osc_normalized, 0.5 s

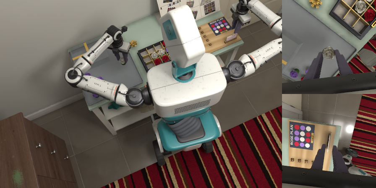R 413 -447 127, 0 0 -100, -99 -15 0, 22. L 406 262 148, 0 1 -100, -59 -81 -1, 40. Base. Camera -426 207 1461, 40 0 -92, -24 -96 -11

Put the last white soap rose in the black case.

[0.000, 0.000, 0.000, 0.000, 0.000, 0.000, 0.65, -0.132, -0.705, -0.054, 0.000, 0.000, 0.000, 0.44, 0.000, 0.000, 0.000]
